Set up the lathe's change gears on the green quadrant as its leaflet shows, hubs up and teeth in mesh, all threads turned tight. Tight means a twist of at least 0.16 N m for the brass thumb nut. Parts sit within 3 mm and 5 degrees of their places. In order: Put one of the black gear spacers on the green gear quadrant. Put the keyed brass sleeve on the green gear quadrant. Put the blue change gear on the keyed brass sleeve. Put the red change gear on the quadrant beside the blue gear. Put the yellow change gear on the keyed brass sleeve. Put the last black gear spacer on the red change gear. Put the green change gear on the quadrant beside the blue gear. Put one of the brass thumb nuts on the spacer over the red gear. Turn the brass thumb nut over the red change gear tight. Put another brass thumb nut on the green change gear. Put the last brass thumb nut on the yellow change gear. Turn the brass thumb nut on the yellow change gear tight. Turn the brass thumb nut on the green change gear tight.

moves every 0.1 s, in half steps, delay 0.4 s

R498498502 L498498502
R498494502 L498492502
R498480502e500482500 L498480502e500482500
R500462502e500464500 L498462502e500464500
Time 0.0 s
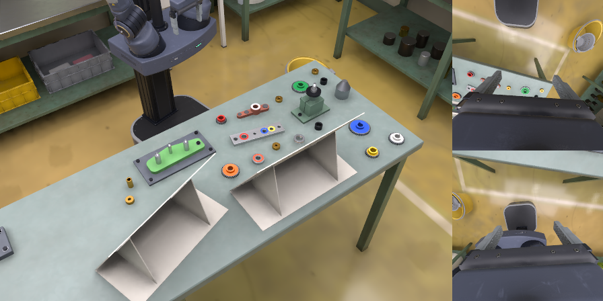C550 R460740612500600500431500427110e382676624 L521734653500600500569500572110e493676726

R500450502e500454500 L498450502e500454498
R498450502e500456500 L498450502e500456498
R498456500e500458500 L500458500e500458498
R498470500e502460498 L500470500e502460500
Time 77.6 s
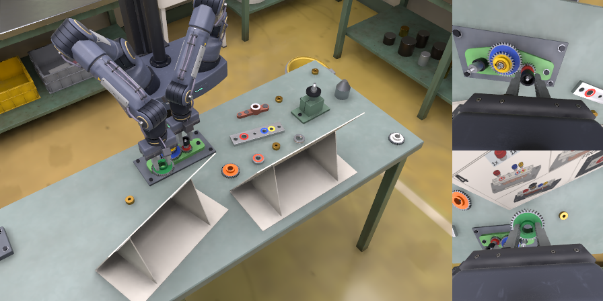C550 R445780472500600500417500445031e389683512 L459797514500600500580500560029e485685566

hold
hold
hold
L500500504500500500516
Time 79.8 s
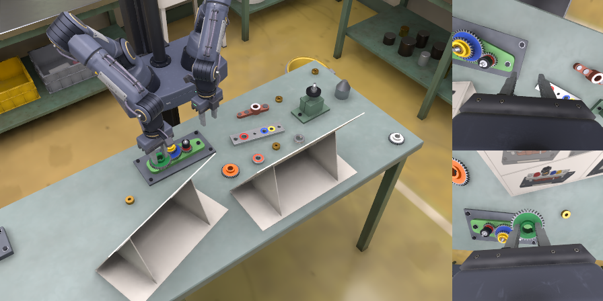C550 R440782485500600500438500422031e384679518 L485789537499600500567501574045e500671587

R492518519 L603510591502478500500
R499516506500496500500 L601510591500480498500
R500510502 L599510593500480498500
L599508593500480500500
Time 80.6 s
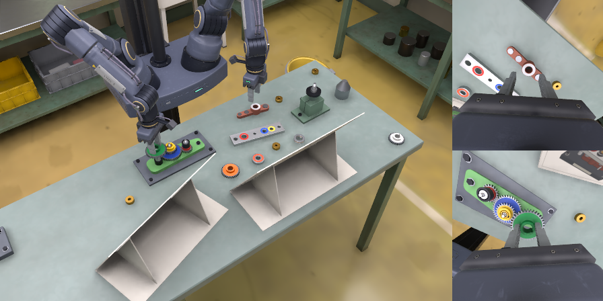C550 R435789499500600500466500406031e381677521 L528793574499600500542501591048e517667614

L601510591500480500500
L601508591500480500500
L601508591500480498500
L599510591500480498500
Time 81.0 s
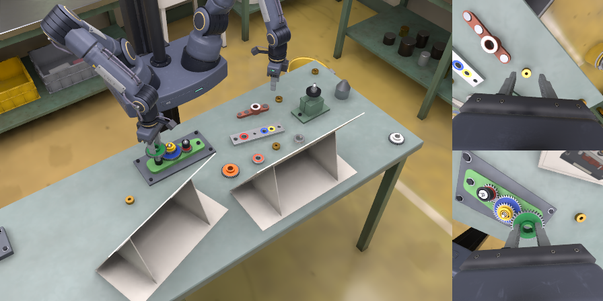C550 R435789499500600500466500406031e381677521 L550795593499600500527500596048e522669622

L601510591500478498500
L596512586502480500500
L584516579502482500500
L564520561500486498500
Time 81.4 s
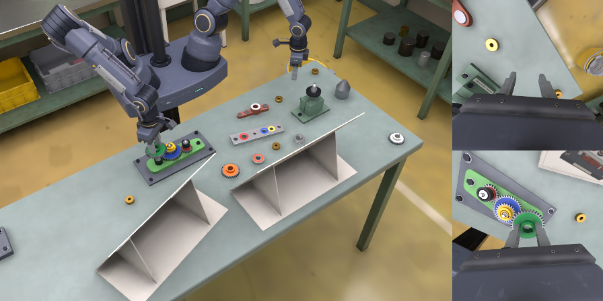C550 R435789499500600500466500406031e381677521 L571797611500600500513501599048e530674627

L544524543500490498500
L526518525500494498500
L509508509
hold
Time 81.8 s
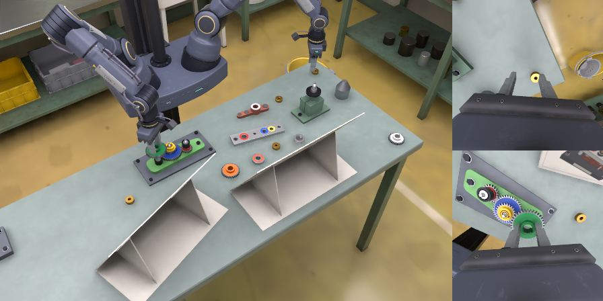C550 R435788499500600500466500406031e381677521 L589801627499600500500500600048e539682630

L498498500
hold
hold
L498498500
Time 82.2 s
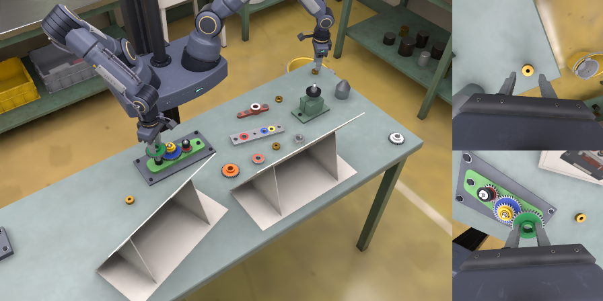C550 R435788499500600500466500406031e381677521 L593804630500600500497500600048e542685631

R496498500 L496498498
hold
L496498500
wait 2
R498504500
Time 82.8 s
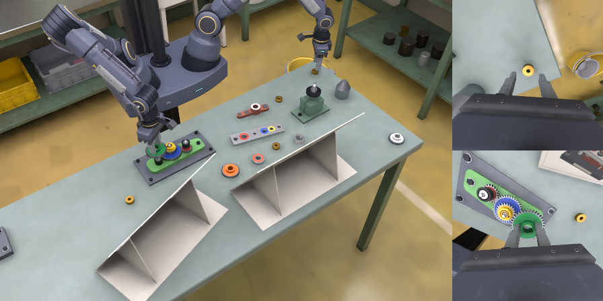C550 R435789499500600500466500406031e381677521 L592803630500600500497500600048e542685631

R498512498
R500516498
R500516500
R498512502
R498510502
